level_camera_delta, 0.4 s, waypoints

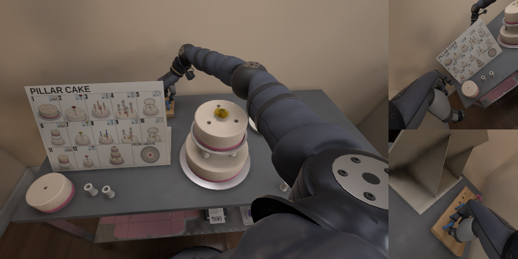R -120 510 607, 0 100 0, -96 0 -27, 0, tips 15 37 124, 16 55 125, 6 44 70, -10 40 62, -21 39 56. L -441 255 99, 1 100 -1, -2 -1 -100, 47, tips 15 -5 124, 15 -89 125, 6 -44 74, -9 -40 66, -21 -39 59. Base. Head -35 49. Camera 585, 0 75 66, 100 0 0

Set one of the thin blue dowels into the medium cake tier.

R500473500t501511496i502490496m500500496r500500496l500500498 L500500500500500500499t500500500m500500500r500500500l499500501 B500500500
